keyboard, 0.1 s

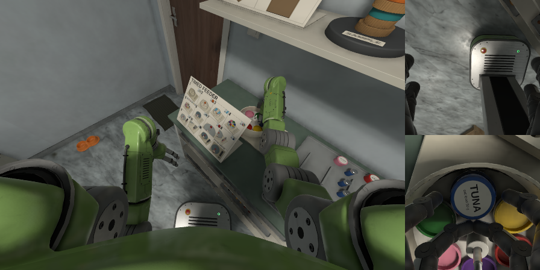R 371 666 518, 13 99 -5, -35 0 -94, 66, tips 18 -41 147, 18 41 147, -18 6 140, -18 -5 141. L -195 602 235, 0 100 0, 100 0 -6, 126, tips 18 74 147, 18 -74 147, -18 -74 147, -18 74 147. Base. Camera 731, 0 85 53, 100 0 0

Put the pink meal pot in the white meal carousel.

R> r5 x1
